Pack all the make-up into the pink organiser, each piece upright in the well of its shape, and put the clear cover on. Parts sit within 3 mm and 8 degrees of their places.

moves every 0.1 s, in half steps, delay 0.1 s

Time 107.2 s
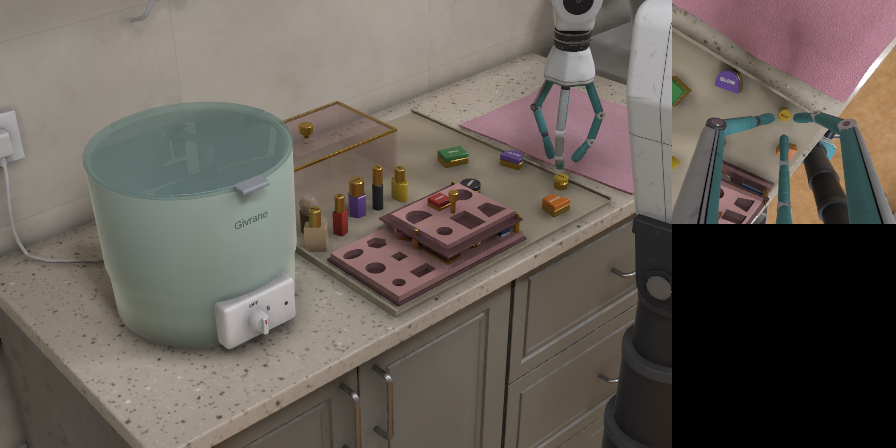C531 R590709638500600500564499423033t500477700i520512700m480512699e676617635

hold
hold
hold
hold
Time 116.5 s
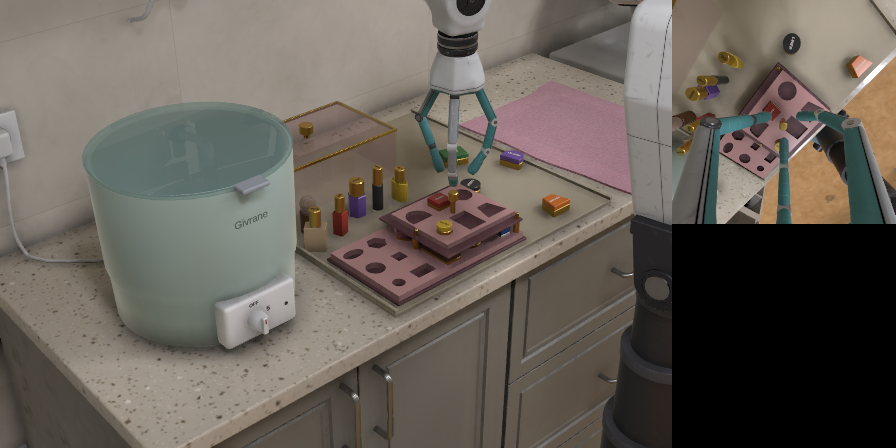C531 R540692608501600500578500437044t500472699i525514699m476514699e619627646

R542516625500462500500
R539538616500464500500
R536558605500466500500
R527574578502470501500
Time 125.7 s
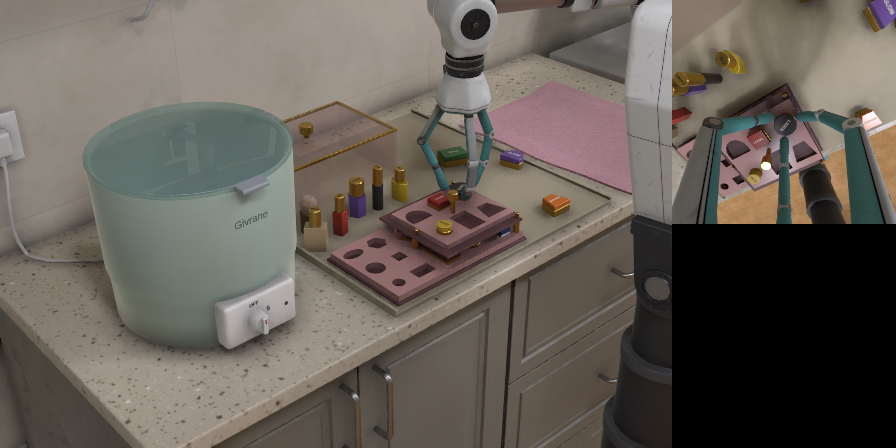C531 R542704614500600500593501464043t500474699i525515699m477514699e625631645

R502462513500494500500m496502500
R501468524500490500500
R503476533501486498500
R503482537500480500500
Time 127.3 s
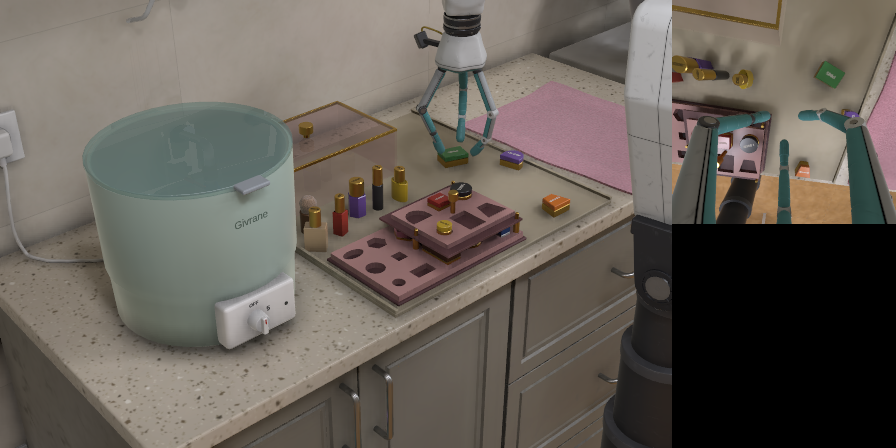C531 R544697638500600500593500537050t500469699i527516699m473516699e632624647

R502498542500452500500
R503498540500452500500
R503500540502452501500
R502500539502450501500
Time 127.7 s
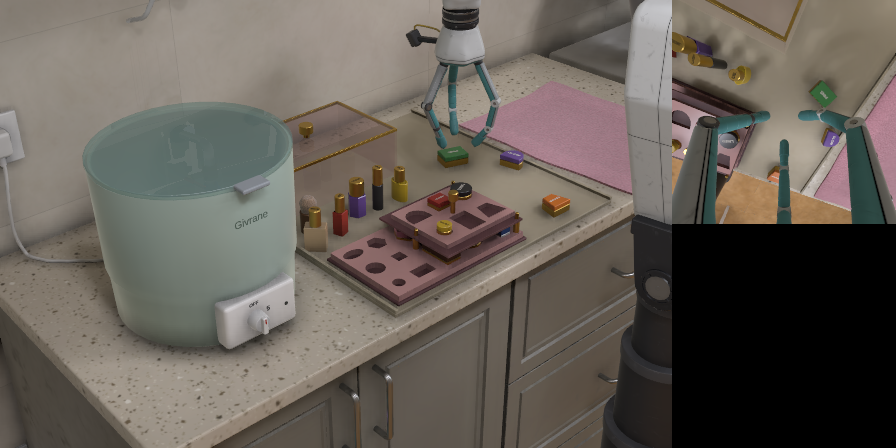C531 R544698645500600500580500560050t500469699i527516699m473516699e633623647

R503502540502450501500
R503502540500450500500
R502506542500452500500
R503506540500452500500
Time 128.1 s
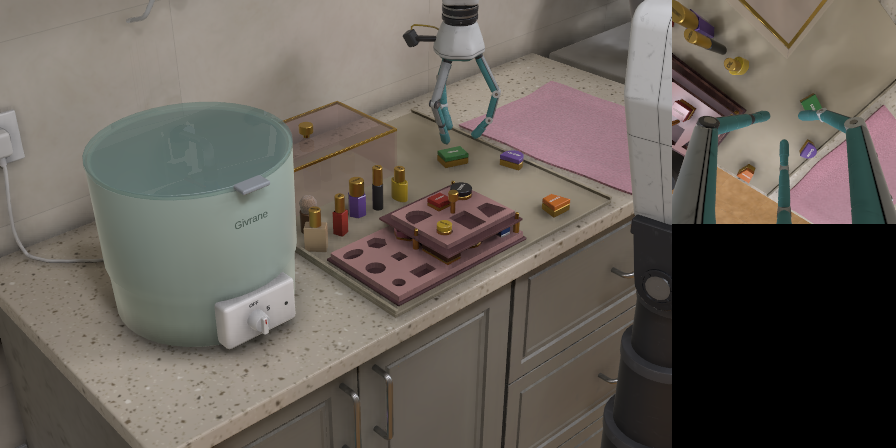C531 R545698652500600500560500580050t500469699i527516699m473516699e634622647

R502510539500452500500
R502510539502454501500
R503514537502458501500
R504518535502462501500
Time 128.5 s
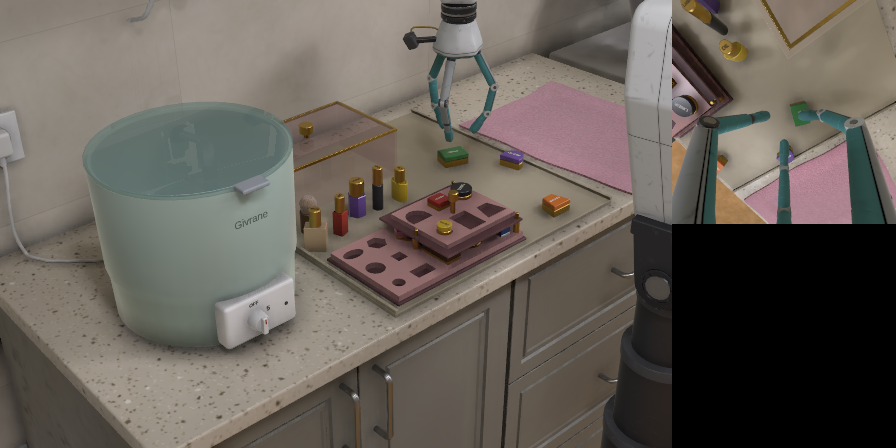C531 R545701659500600500537500593050t500469699i527516699m473516699e634622647

R503522533501468498500
R501526529501474498500
R500530523500480500500
R501534517500486500500
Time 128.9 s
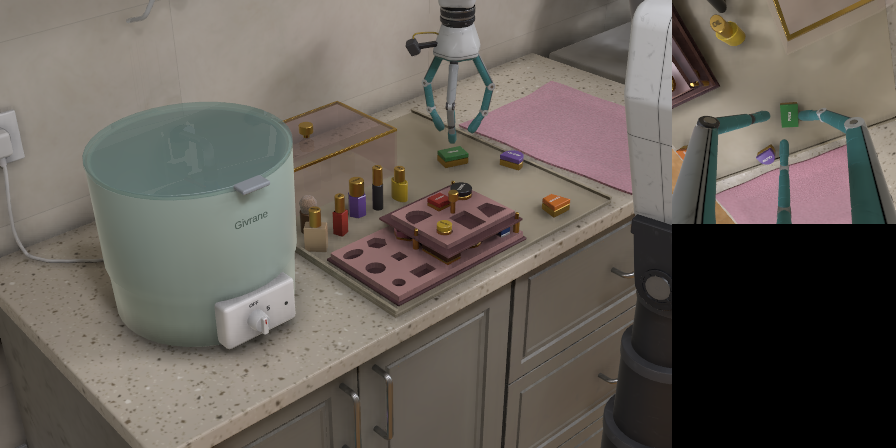C531 R546705664500600500522500598050t500469699i527516699m473516699e633624647

R503536511
R501532506502496501500
R500522500
hold
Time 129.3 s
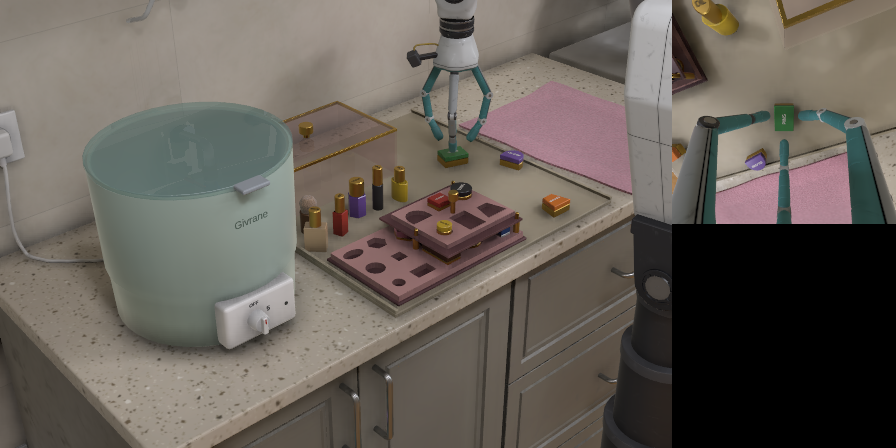C531 R546711666500600500518500598050t500469699i527516699m473516699e632626646

hold
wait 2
R500504496500498500500
R501512494
R501520494
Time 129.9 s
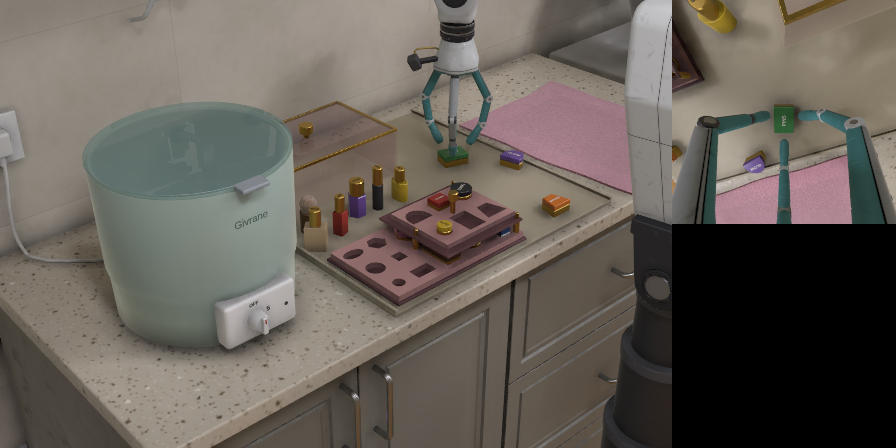C531 R546712666500600500518500598050t500469699i527516699m473516699e632626646

R502524497
R501522498
R501520498
hold
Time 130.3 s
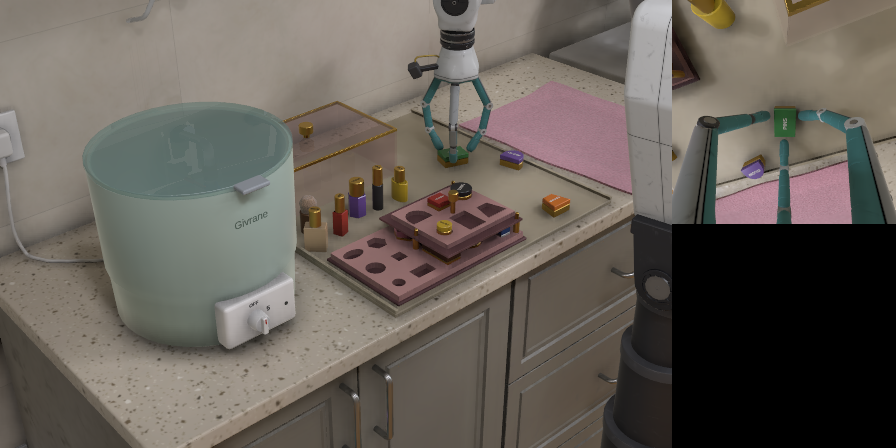C531 R546716666500600500517500598050t500469699i527516699m473516699e632628646

hold
hold
Rt500501500i498499500m501499500
Rt500507500i494496500m506496500
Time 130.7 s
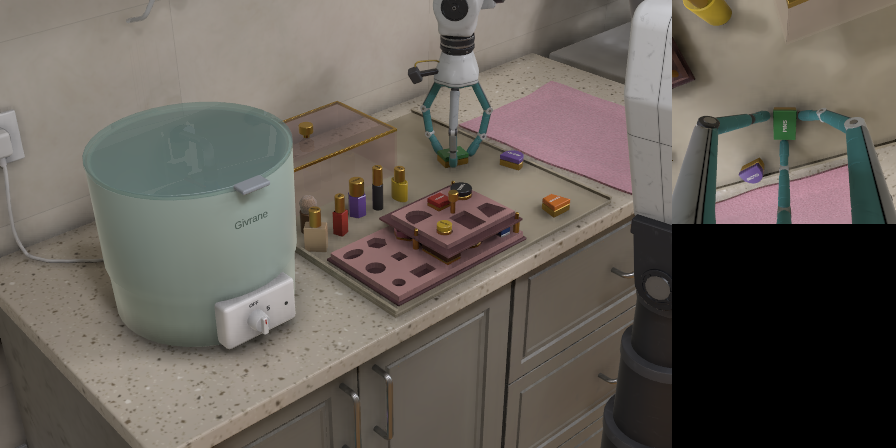C531 R546717666500600500517500598050t500469699i527516699m473516699e632628646

Rt500501500i499499500m501499500
Rt500505499i493495498m508495498
Rt500502500i497498500m502498500
Rt500503501m503498501
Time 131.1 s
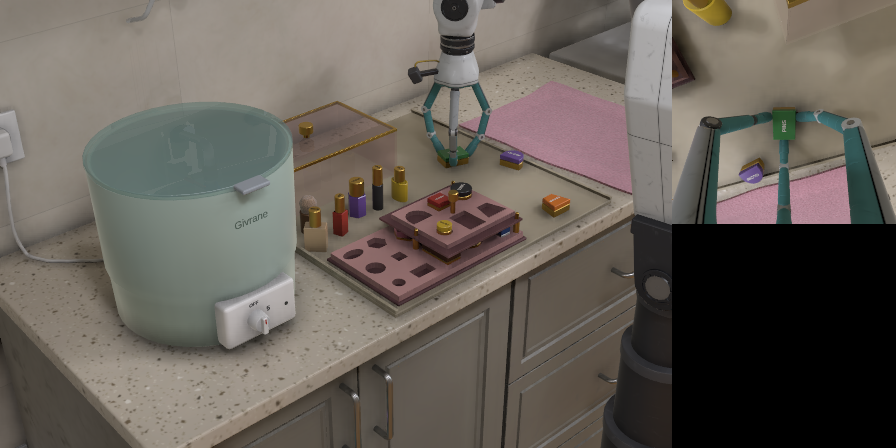C531 R546717666500600500518500598038t500474699i522513699m478512698e632628646

Rt500501500i497498500m503499500
Rt500507498i490494497m511494497
Rt500513496i483490494m517490494
Rt500513496i483490494
Rt500515496i482487494m514493496
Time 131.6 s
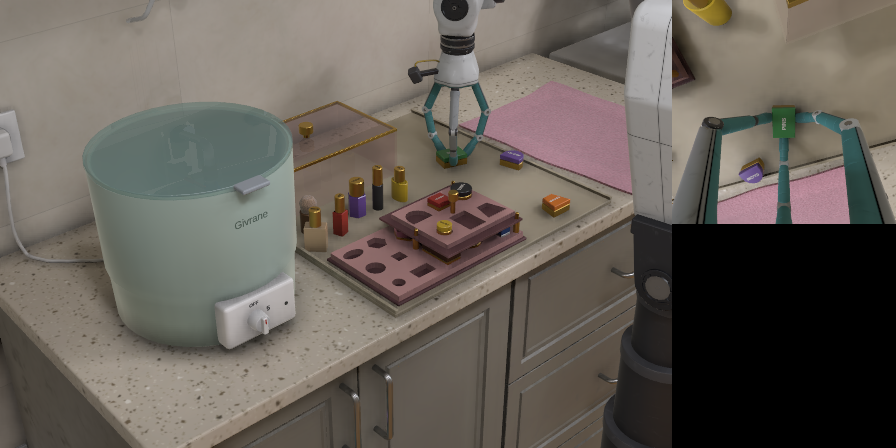C531 R546717666500600500518500598032t500476698i520513699m483509698e632628646

hold
Ri482486494
Ri482485493
hold
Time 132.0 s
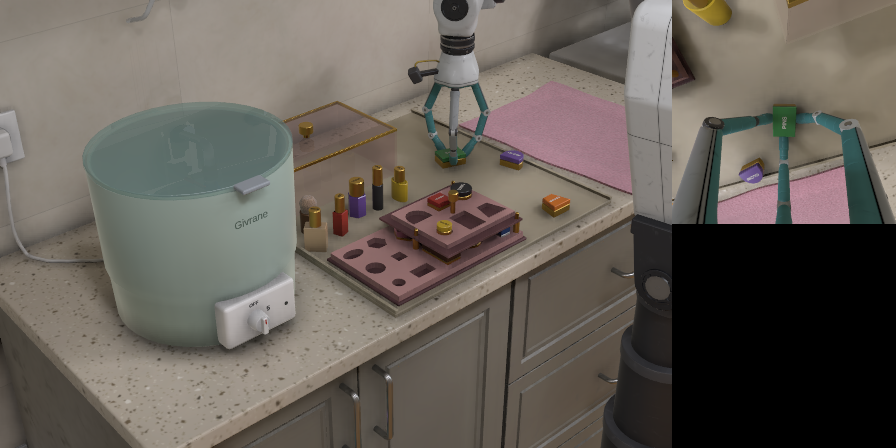C531 R546717666500600500518500598032t500477698i520513699m483509698e632628646

hold
R500482496
R500466496i483484493m514494496
R499440494500504500500e506472506
R501422491500508500500
R501410484500514500500
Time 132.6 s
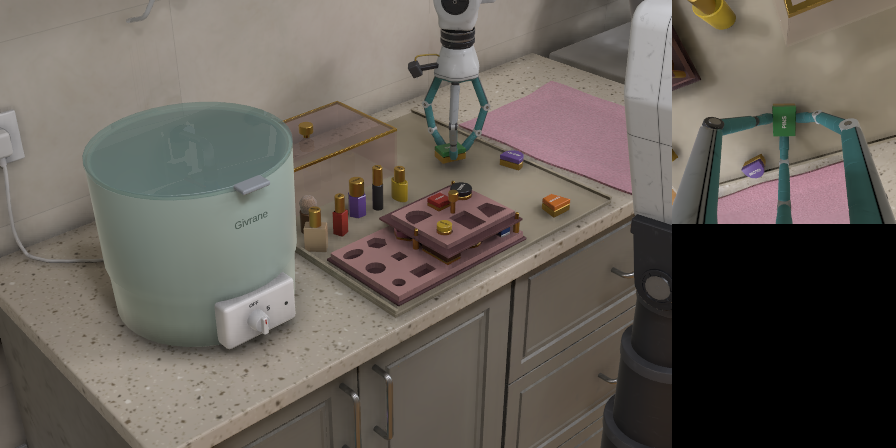C531 R546712665500600500518500598032t500476698i521512699m484510698e633625647

R500404474500522500500
R501404465501530498500i483484494m512494496
R500406458501536498500
R500416443498540499500
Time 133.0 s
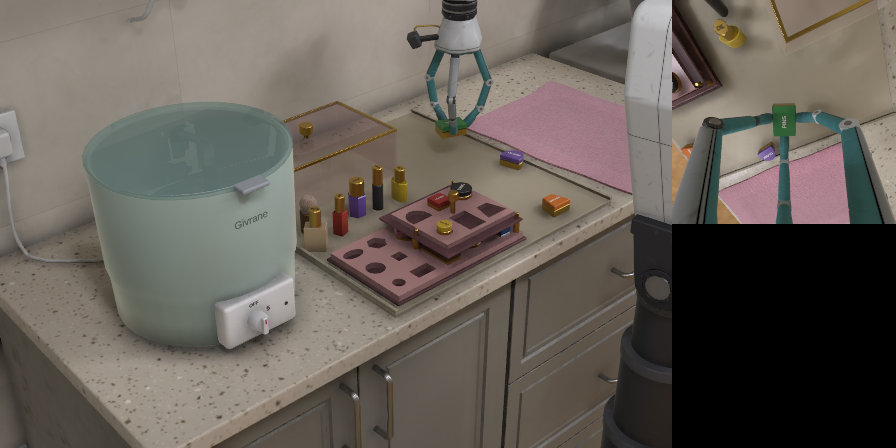C531 R546697662500600500531500595032t500477698i522512699m484510698e634619648

R499422433498542499500i481484492
R499434422500544500500
R499444415500546500500
R500456408500546500500
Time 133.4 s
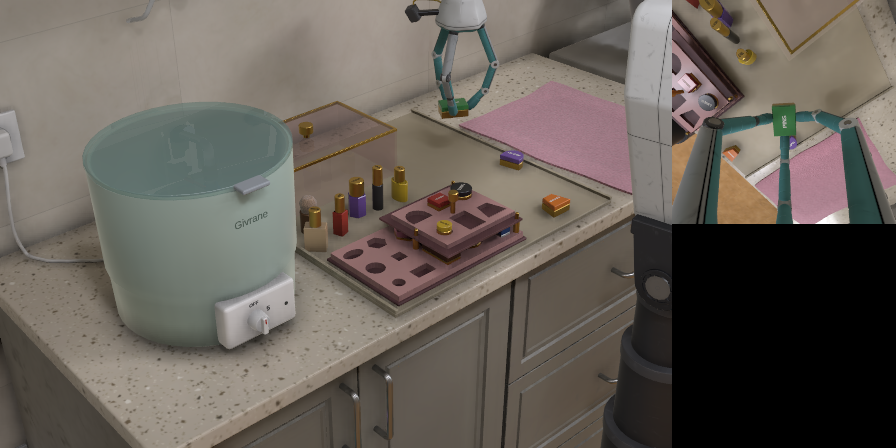C531 R546685652500600500552500585032t500477698i522511699m485510698e635616648

R498466405498546499500t501511498i485487494m506495498
R500474401498546499500t501508498i487489495m503497499
R500482398498546499500t501510498i485487494
R500488398500546500500
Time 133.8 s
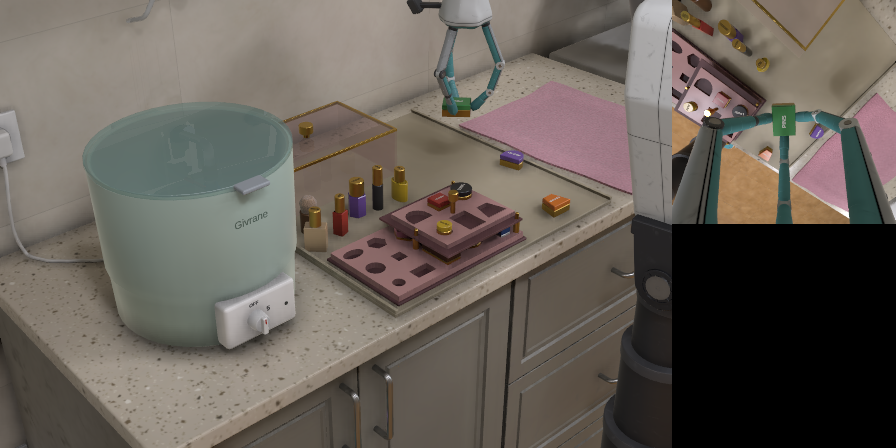C531 R546680637500600500572500569033t500476699i522511699m484510698e633616648

R500494398500546500500
R500496398500546500500
R499498396498546499500
R501498397498544499500
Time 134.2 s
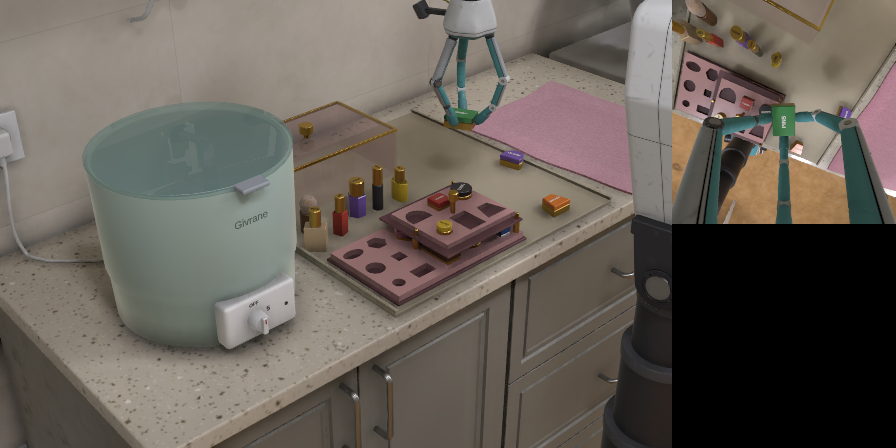C531 R545679619500600500589500546033t500475699i521511699m483510699e628618648

R499498396498542499500e463508498
R500500398500538500500e455504496
R500506398500532500500
R499520403500524500500
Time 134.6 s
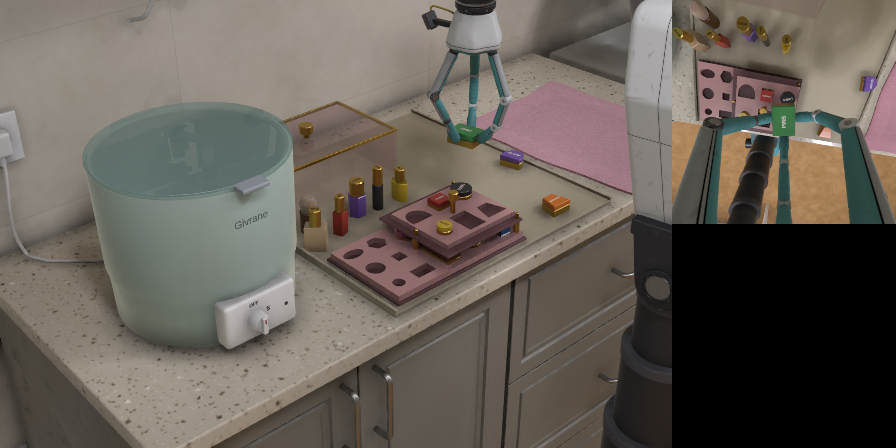C531 R545679605500600500596500528033t500475699i521511699m483510699e620619647

R500536413498518499500
R500562436
R501580461
R501586479
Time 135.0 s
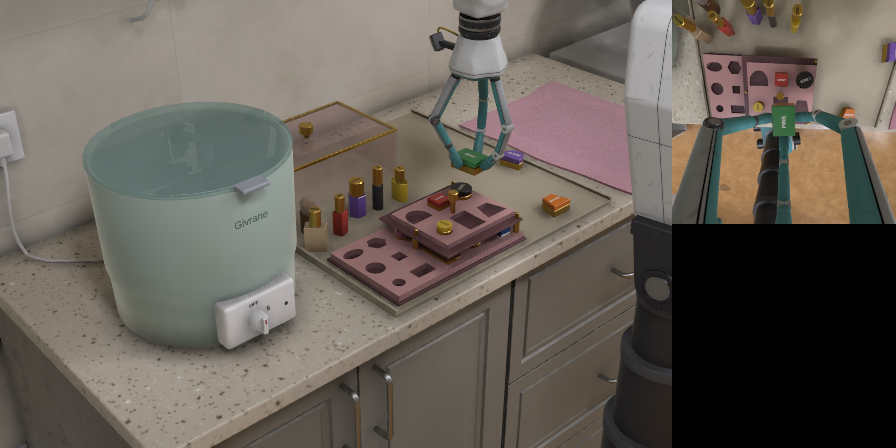C531 R545686592500600500598500518033t500475699i521511699m483510699e614624646

R501582491
R500566496
R502548497
R501528498
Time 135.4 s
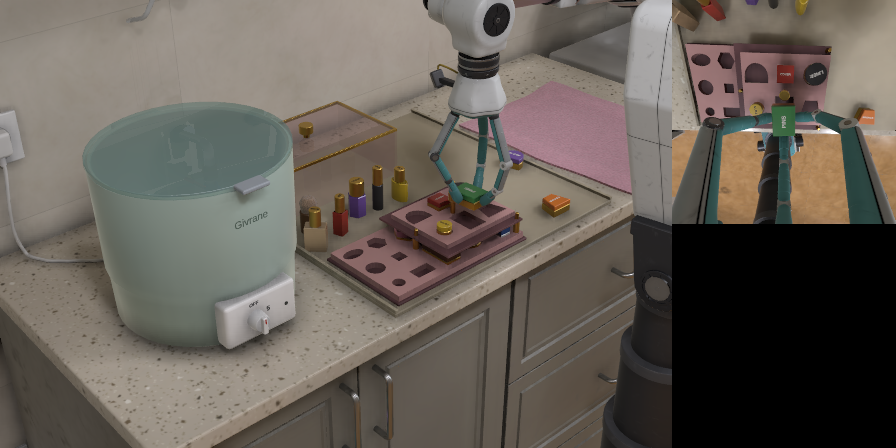C531 R545699591501600499598499518033t500475699i521511699m483510699e615630645

hold
hold
hold
R499498497502502501500
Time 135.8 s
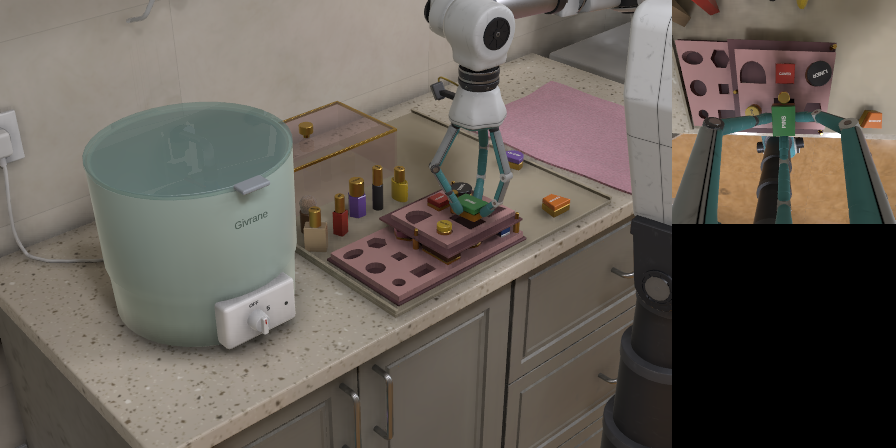C531 R545702591500600499598500518033t500475699i521511699m483510699e615631644

hold
hold
hold
Rt501511497m503498499
hold
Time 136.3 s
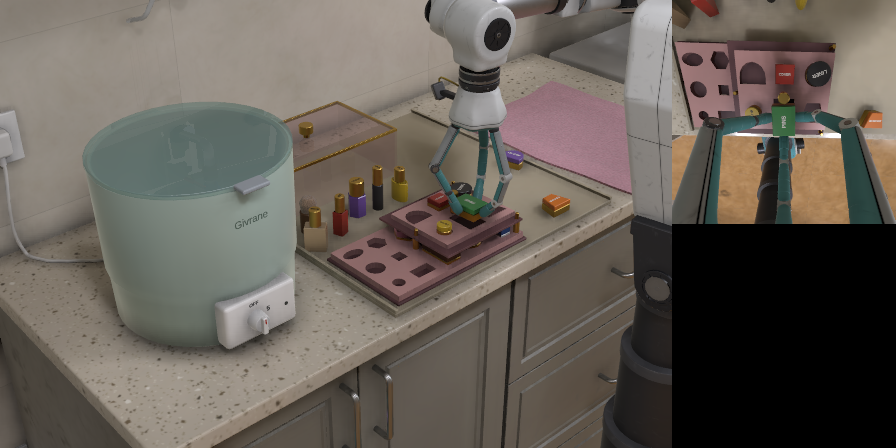C531 R545702591500600500599500517033t500475699i521511699m483510699e615631644

hold
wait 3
R499500497
R496502500500504500500
R494506501500508500500
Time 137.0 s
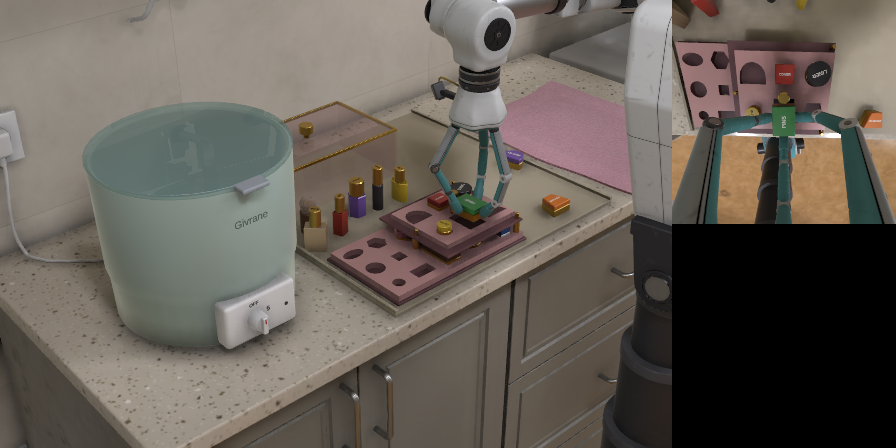C531 R545702591500600500599500517033t500476699i521511699m483510699e615631644

R496510500
R498510499
R499512497
R499512497
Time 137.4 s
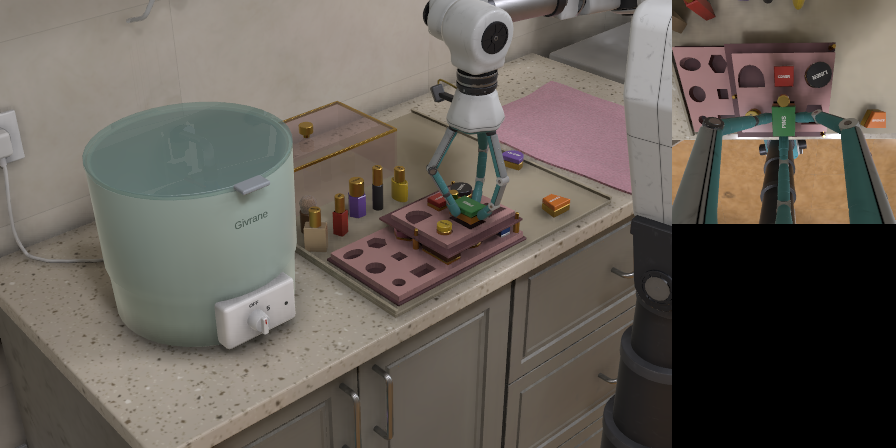C531 R544704591500600500599500514033t500476699i521511699m483510699e615632644

R501512498
R501512498
R501510498
R500510496t501511497m503500499
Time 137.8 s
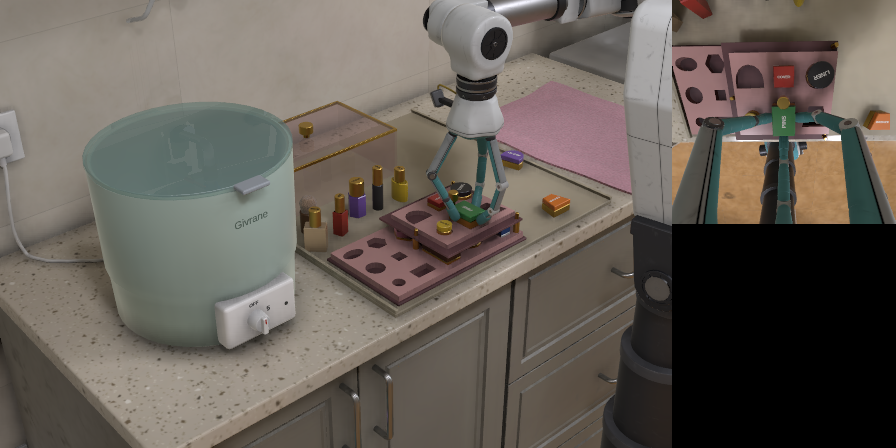C531 R544706591500600500599500514032t500476699i520512699m484509698e615633644

R499506497
Ri488485495
Rt501512497i490485496m502498500
Rt501514497i488484495m504497499
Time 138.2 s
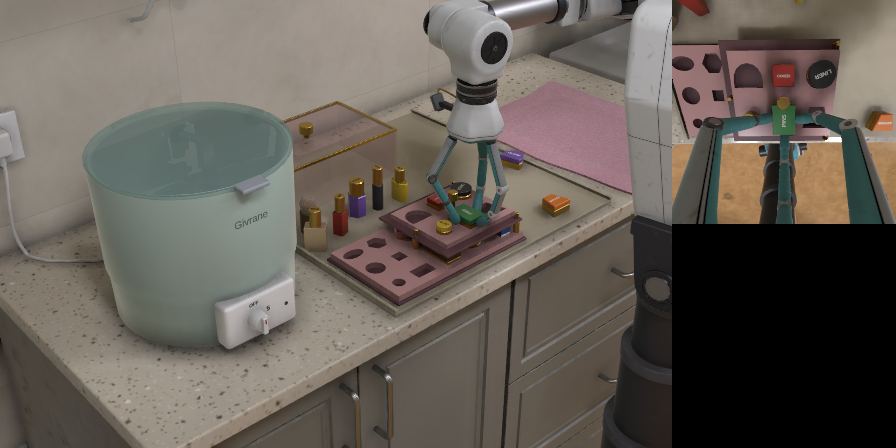C531 R544707591500600500599500514030t500476699i520513698m485510698e615633644

Rt501515496i486482494m506496498
Rt501514496i485485494
Rt500507498i493491497m503498499
R499502497t500499500i500500501m499500500
Ri501500500m499501500
Rt500498500i502501500m498501500
R501500498t500498500i503501500m498501500
R501498498t500496500i504501500m497502500
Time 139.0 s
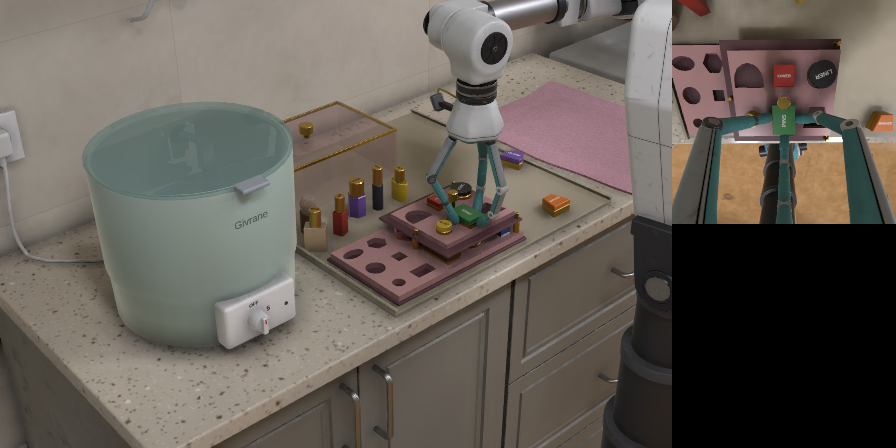C531 R544707591500600500599500514034t500474698i521514698m483510698e615633644

R501492498t500496500
R501486498t500497500i504501500
R501468498500502500500i502501501m497501501
R503448499t500501501i501500501m494503501
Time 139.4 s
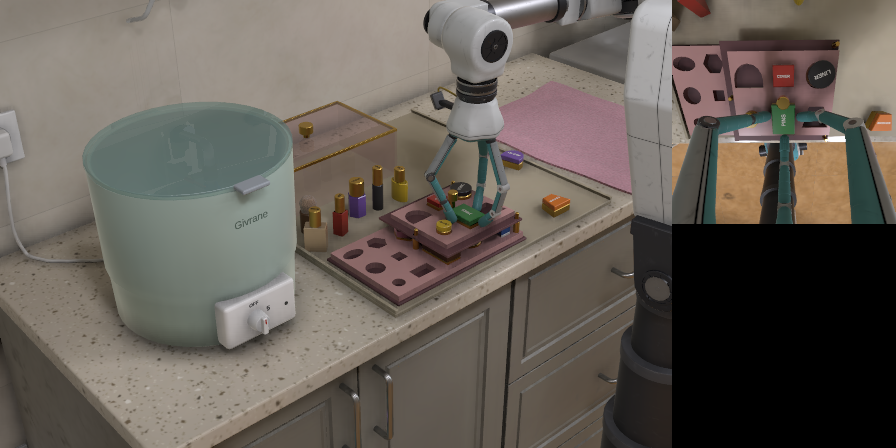C531 R544705591500600500599500513042t500470698i525515698m481512698e615633644

R505432508500506500500t500501501
R509424520500510500500t500499501i501500501m498501501
R515430537500516500500t500501500i499499500m501499500
R524442553500524500500t500506498i493496498m507495498
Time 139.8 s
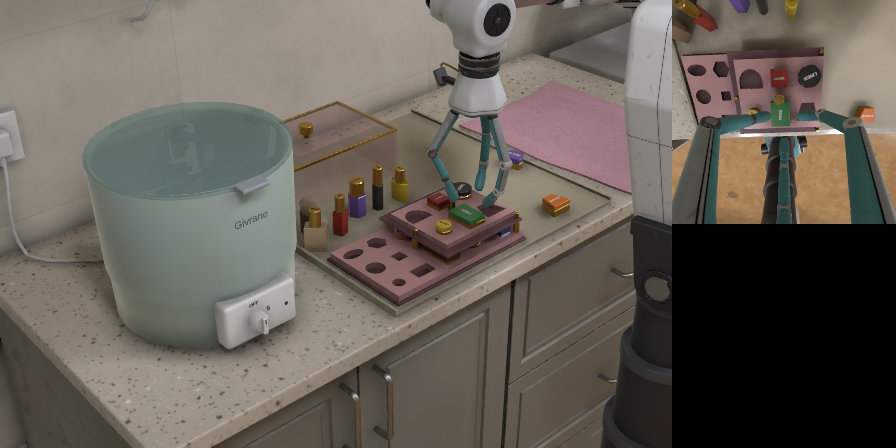C531 R545694594499600500600501509046t500470700i526515700m476514699e618628646

R529456567501532498500t500502500i498499500m500499500
R532472574501538498500m498501501
R531484578500542500500
R533492579500546500500
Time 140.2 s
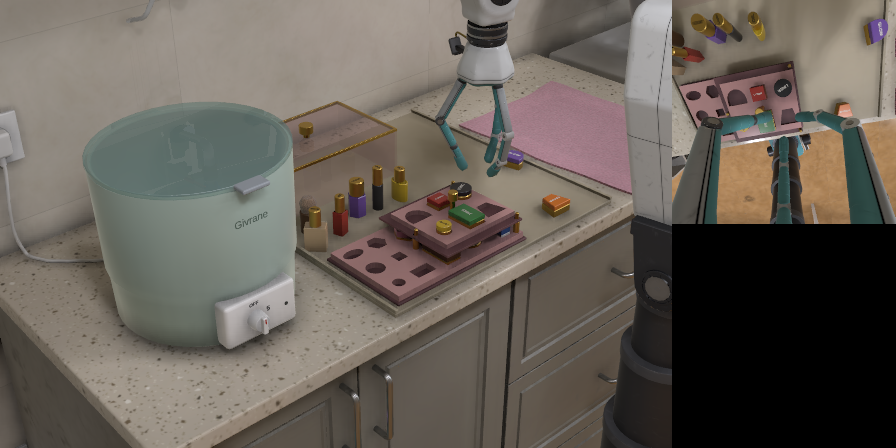C531 R550689606500600500599500490042t500472699i523514700m477513700e628624647

R535496580500548500500
R535496580501548498500e574478499
R535498580501548498500
R534498582500548500500
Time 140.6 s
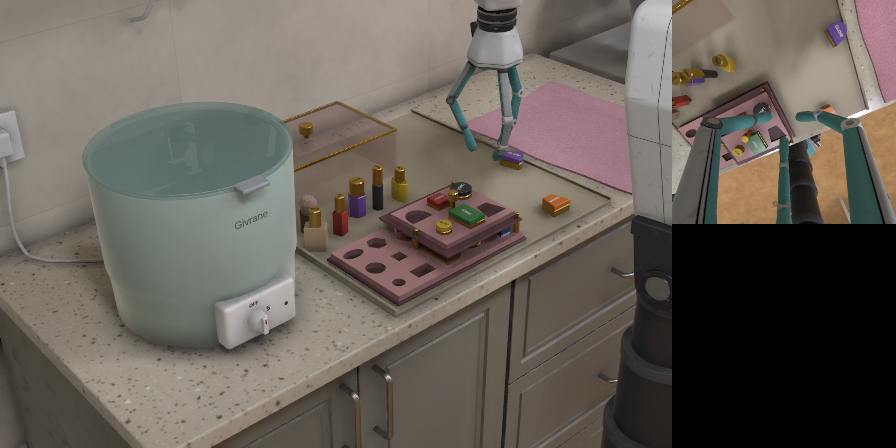C531 R556689619500600500593500464042t500472700i523514700m476514700e640621647

R535500580500550500500
R535500580502550501500
R535502580503550499500
R535504580503548499500
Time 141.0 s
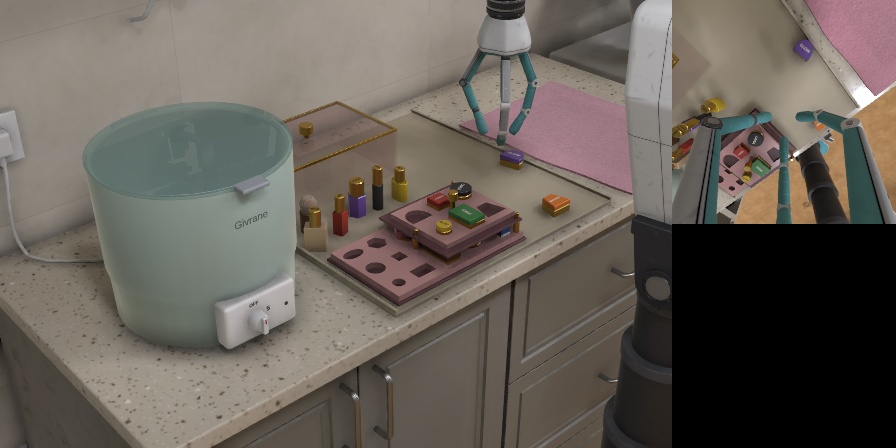C531 R561689633500600500580500439042t500472700i523514700m476514700e649619645

R532510581500548500500
R533516579500548500500
R532524577500548500500
R532530574503546499500
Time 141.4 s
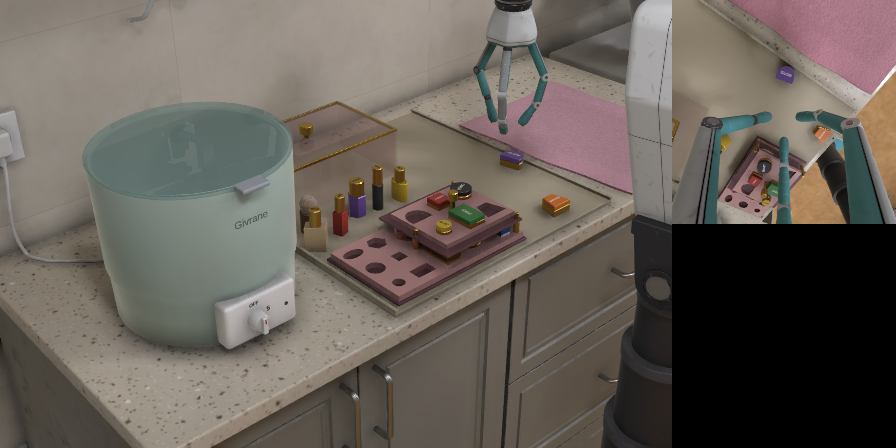C531 R567692646500600499561499420042t500472700i523514700m476514700e656618644

R529540570503542499500
R527550562503536499500
R524562553500528500500
R518570539500522500500
